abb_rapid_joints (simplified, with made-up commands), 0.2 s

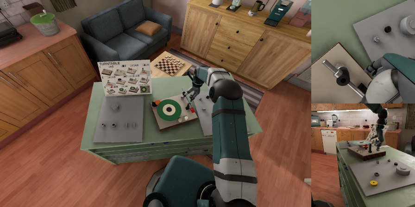R joints -26 68 60 63 63, 569 294 122, -61 29 -73, 54 -52 -66, 70, tips 15 -11 123, 16 105 124, 6 42 78. Torso joints 806. Base. Head 32 58. Camera -1 210 903, 45 28 -85, 53 -85 0
MoveAbsJ [-26.4,68.1,59.9,62.6,62.7], v10, fine, tool0;
g_MoveTo 70.0;
Set_thumb [14.9,-11.4,123.3];
Set_index [16.0,104.8,124.1];
Set_middle [5.8,42.4,77.5];
Set_torso [806.1];
Set_base [0.0,0.0,0.0];
Set_head [32.0,58.0];

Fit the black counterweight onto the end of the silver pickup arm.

MoveAbsJ [-26.2,67.4,60.8,61.6,61.2], v20, fine, tool0;
g_MoveTo 59.4;
Set_thumb [14.9,-2.4,124.3];
Set_index [15.0,93.2,125.1];
Set_middle [5.8,43.6,74.6];
Set_head [32.2,58.0];
